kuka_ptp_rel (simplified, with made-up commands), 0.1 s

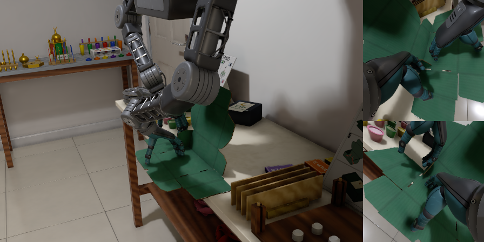R joints -22 15 -93 80 -63 -74 105, -67 39 814, -1 -1 -100, 98 19 -1, 96, tips 15 -18 120, 21 111 121, 4 112 122, -12 112 118. L joints -18 57 -81 117 -40 -39 57, 3 143 858, -9 10 -99, -60 79 14, 70, tips 15 -4 124, 21 -88 125, 4 -89 125, -12 -89 122. Torso joints 590. Base. Camera -488 -1181 1427, 35 87 -35, 92 -40 -5

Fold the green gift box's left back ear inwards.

L: PTP_REL {A1 2.57, A2 -1.17, A3 -1.58, A4 -0.26, A5 3.90, A6 0.17, A7 -5.52}
L: GRIP(70.2)
